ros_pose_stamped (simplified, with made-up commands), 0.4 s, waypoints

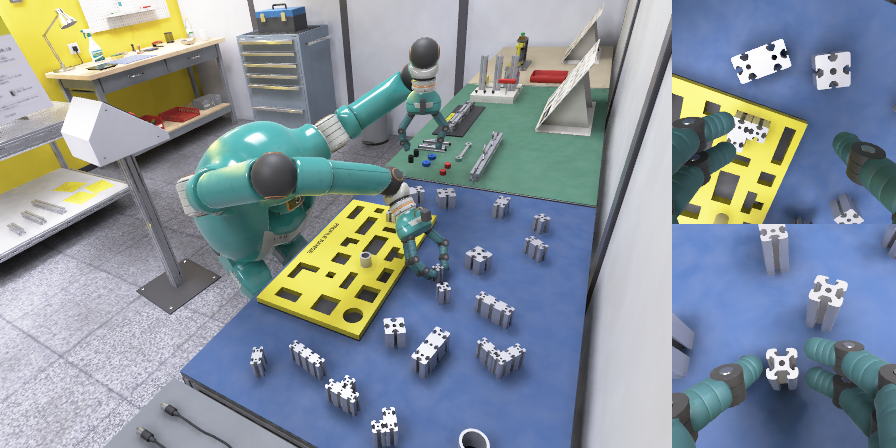R 634 43 37, 70 -15 -70, -21 -98 0, 28, tips 0 -23 145, 12 22 146, -12 22 147. L 421 286 210, -1 0 -100, 84 54 -1, 67, tips 0 43 145, 12 -41 147, -12 -41 147. Base. Camera 1031 -585 655, -64 55 -55, 70 71 -11
right_pose: {position: {x: 0.6338, y: 0.0429, z: 0.0368}, orientation: {x: 0.917, y: -0.097, z: 0.385, w: 0.039}}
right_gripper: {position: 0.0283}
right_thumb: {thumb_x: 0.0000, thumb_y: -0.0234, thumb_z: 0.1453}
right_index: {index_x: 0.0115, index_y: 0.0219, index_z: 0.1460}
right_middle: {middle_x: -0.0115, middle_y: 0.0222, middle_z: 0.1465}
left_pose: {position: {x: 0.4215, y: 0.2858, z: 0.2101}, orientation: {x: -0.480, y: -0.878, z: 0.003, w: 0.002}}
left_gripper: {position: 0.0667}
left_thumb: {thumb_x: 0.0000, thumb_y: 0.0426, thumb_z: 0.1455}
left_index: {index_x: 0.0115, index_y: -0.0414, index_z: 0.1465}
left_middle: {middle_x: -0.0115, middle_y: -0.0412, middle_z: 0.1465}
base: {forward: 0.0000, left: 0.0000, turn_left: 0.000}

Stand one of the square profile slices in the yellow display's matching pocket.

right_pose: {position: {x: 0.6333, y: 0.0432, z: 0.0339}, orientation: {x: 0.910, y: -0.096, z: 0.400, w: 0.042}}
right_gripper: {position: 0.0286}
right_thumb: {thumb_x: 0.0000, thumb_y: -0.0235, thumb_z: 0.1453}
right_index: {index_x: 0.0115, index_y: 0.0212, index_z: 0.1460}
right_middle: {middle_x: -0.0115, middle_y: 0.0217, middle_z: 0.1464}
left_pose: {position: {x: 0.4215, y: 0.2856, z: 0.2103}, orientation: {x: -0.480, y: -0.878, z: 0.003, w: 0.002}}
left_gripper: {position: 0.0671}
left_thumb: {thumb_x: 0.0000, thumb_y: 0.0433, thumb_z: 0.1454}
left_index: {index_x: 0.0115, index_y: -0.0417, index_z: 0.1465}
left_middle: {middle_x: -0.0115, middle_y: -0.0418, middle_z: 0.1465}
